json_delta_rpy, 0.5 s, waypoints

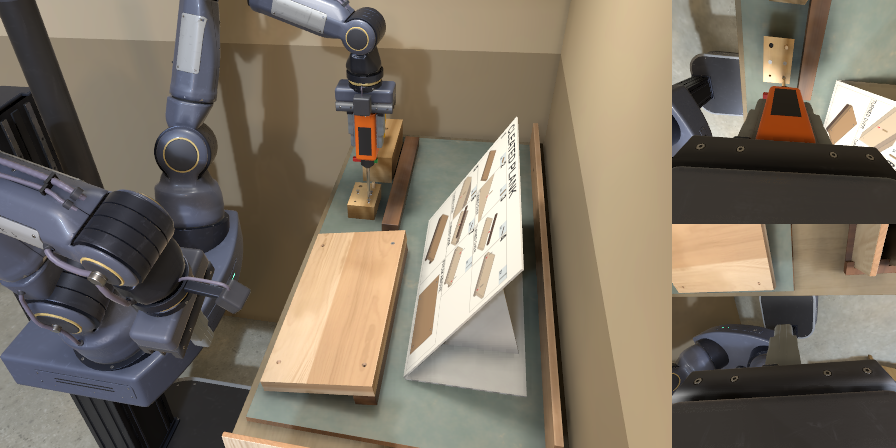R 318 -292 260, 0 31 -95, 0 -95 -31, 0. L 412 300 206, 0 1 -100, 100 0 0, 42. Base. Camera 617 -713 798, -21 76 -61, 97 23 -6

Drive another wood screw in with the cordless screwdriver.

{"right": {"position": {"x": -0.3, "y": -0.1, "z": -0.2}, "rotation": {"roll": 0.0, "pitch": 0.1, "yaw": 0.0}, "grip": 0.01}, "left": {"position": {"x": -1.0, "y": 0.0, "z": -6.1}, "rotation": {"roll": 0.0, "pitch": 0.2, "yaw": 0.0}, "grip": 0.29}, "base": {"forward": 0.0, "left": -0.1, "turn_left": 0.0}}
